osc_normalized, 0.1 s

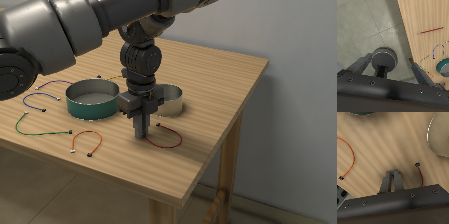R 235 -585 13, 0 1 -100, 20 -98 -1, 9. L 524 -62 277, 0 0 -100, 0 -100 0, 110. Camera -539 -189 608, 73 -45 -52, -51 -86 2

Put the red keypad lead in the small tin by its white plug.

[0.000, 0.000, 0.000, 0.000, 0.000, 0.000, 1.00, 0.000, 0.000, 0.000, 0.000, 0.000, 0.000, -1.00]
